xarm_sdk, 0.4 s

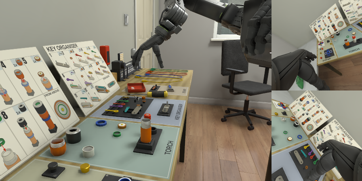R 509 -92 177, 0 0 -100, 100 -7 0, 81, tips 13 -10 103, 18 89 104, 3 90 105, -11 90 102, -24 88 86. L 405 400 281, 0 0 -100, -100 0 0, 81, tips 13 10 103, 18 -89 104, 3 -90 105, -11 -90 102, -24 -88 86. Base. Camera 661 693 307, -12 -95 -27, -99 13 -1
right.set_servo_cartesian([509.3, -92.3, 177.2, 180.0, 0.1, 85.9])
right.set_gripper_position(850)
right.move_thumb(12.6, -10.4, 103.3)
right.move_index(17.7, 89.0, 104.3)
right.move_middle(3.3, 89.7, 105.3)
right.move_ring(-10.5, 90.0, 102.1)
right.move_little(-23.7, 87.9, 85.7)
left.set_servo_cartesian([404.7, 400.1, 280.9, 180.0, -0.2, -90.1])
left.set_gripper_position(850)
left.move_thumb(12.6, 10.4, 103.3)
left.move_index(17.7, -89.1, 104.2)
left.move_middle(3.4, -89.5, 105.2)
left.move_ring(-10.5, -90.1, 102.1)
left.move_little(-23.7, -87.9, 85.7)
base.move(0.0, 0.0, 0.0)

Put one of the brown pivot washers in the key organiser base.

right.set_gripper_position(654)
right.move_thumb(12.5, -10.3, 103.3)
right.move_index(14.1, 89.1, 104.2)
right.move_middle(4.7, 38.5, 70.3)
right.move_ring(-9.1, 34.5, 69.8)
right.move_little(-18.1, 37.3, 74.3)
left.set_servo_cartesian([404.7, 400.2, 280.9, 180.0, -0.1, -90.1])
